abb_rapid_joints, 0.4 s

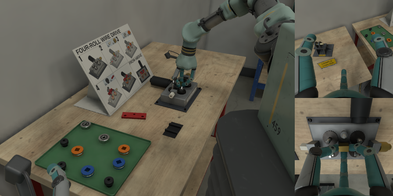R joints 43 105 -84 85 122 -54 133, 210 -710 69, 9 -4 -100, -81 -59 -4, 14, tips 0 -21 145, 17 10 145, -3 2 145. L joints 57 58 -49 137 -147 69 -48, 503 145 305, 69 -54 -47, -42 -84 35, 142, tips 0 82 147, 71 -41 147, -71 -41 147. Torso joints 455. Base. Camera 319 345 624, 4 -86 -51, -100 -5 0
T_ROB_R: MoveAbsJ [42.7,105.1,-84.3,85.4,122.0,-53.5,132.9], vmax, fine, tool0;
T_ROB_R: g_MoveTo 13.6;
T_ROB_R: Set_thumb [0.0,-20.6,144.7];
T_ROB_R: Set_index [17.3,10.2,145.5];
T_ROB_R: Set_middle [-3.1,2.1,144.9];
T_ROB_L: MoveAbsJ [57.1,58.0,-48.9,137.0,-147.4,69.1,-47.8], vmax, fine, tool0;
T_ROB_L: g_MoveTo 142.1;
T_ROB_L: Set_thumb [0.0,82.0,146.6];
T_ROB_L: Set_index [71.1,-41.0,146.5];
T_ROB_L: Set_middle [-71.1,-41.0,146.5];
Set_torso [454.9];
Set_base [0.0,0.0,0.0];

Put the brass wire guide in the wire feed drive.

T_ROB_R: MoveAbsJ [42.7,104.8,-84.0,85.1,122.4,-53.8,132.6], vmax, fine, tool0;
T_ROB_R: g_MoveTo 0.0;
T_ROB_R: Set_thumb [1.0,1.2,132.8];
T_ROB_R: Set_index [-5.8,-14.0,125.9];
T_ROB_R: Set_middle [5.3,-4.1,138.9];
T_ROB_L: MoveAbsJ [57.0,58.0,-48.9,136.9,-147.2,68.9,-47.9], vmax, fine, tool0;
Set_base [0.3,0.0,0.0];
